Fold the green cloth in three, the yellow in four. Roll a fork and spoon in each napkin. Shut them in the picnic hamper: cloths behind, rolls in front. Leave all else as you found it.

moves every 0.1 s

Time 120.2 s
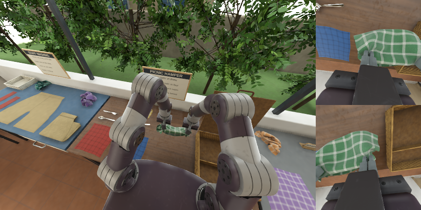C548 R554673340501600500596499474007e554559300 L512674351501600499596499473005e493556319 E515548

B500453499
B500445499
B500439500
B500435499
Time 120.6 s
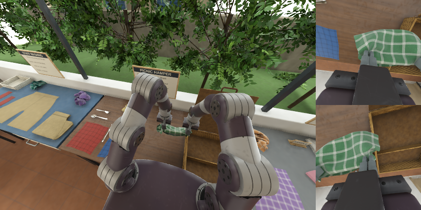C548 R553673340500600500596500473007e550559301 L511673351500600500596500473005e489556320 E515548

B500432499
B500431499
B500433499
B500436499
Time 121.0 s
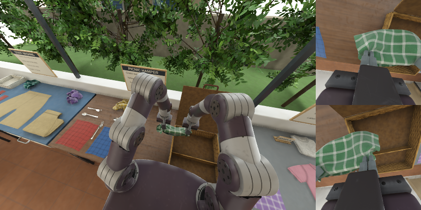C548 R553673340500600500596500474007e549559301 L510673351500600500596500473005e488556321 E515548

B500442499
B500449500
B500458500
B500468500
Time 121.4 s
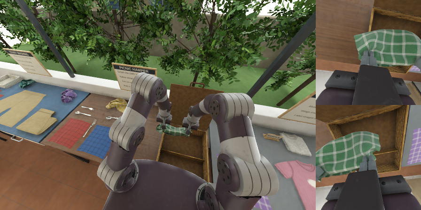C548 R552673340500600500596500474007e550559301 L510673351500600500596500473005e488556320 E515548

B500479499
hold
hold
hold
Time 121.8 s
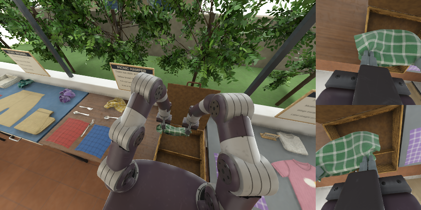C548 R552673340500600500596500474007e552559300 L510673351500600500596500474005e491556320 E515548

hold
hold
hold
hold
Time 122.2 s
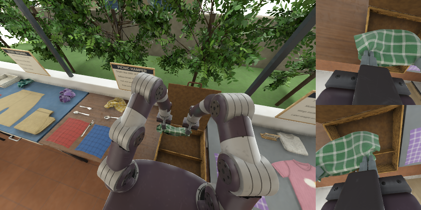C548 R553673340500600500596500474007e553559300 L511673351500600500596500473005e491556320 E515548

hold
hold
R505499499 L505499499
R513499500 L513499499
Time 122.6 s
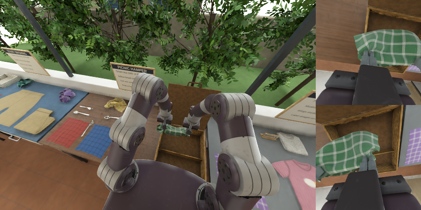C548 R555673340500600500596500474007e554559300 L513673351500600499596500474005e493556319 E515548

R523500500 L523500500
R530502501 L530502501
R535504502 L534503502
R536505504 L535505503
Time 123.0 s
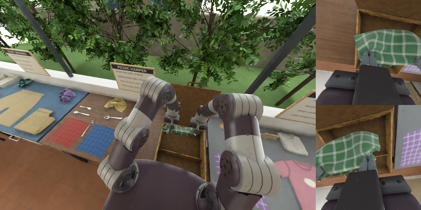C548 R567674341499600500596501474007e560561301 L525675352500600499596500473005e498560319 E515548

R531507507 L531507505
R523510509 L523510508
R514515512 L514515512
R507521514 L507521515
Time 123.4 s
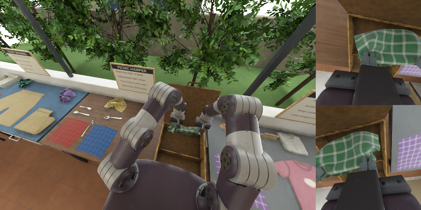C548 R576680346499600500596501474007e566566305 L534680357500600499596500473005e505567322 E515548

R503528515 L503528516
R502533514 L502533514
R501534509 L502534509
R500533504 L501533504
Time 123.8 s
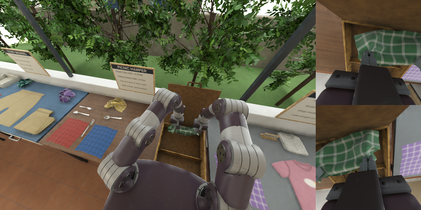C548 R577693351500600499596500473007e568578312 L535694361500600499596500473005e508580327 E515548

R500531501 L500531501
R499529499 L499529500
R498526497 L498526498
R498522495 L498523495
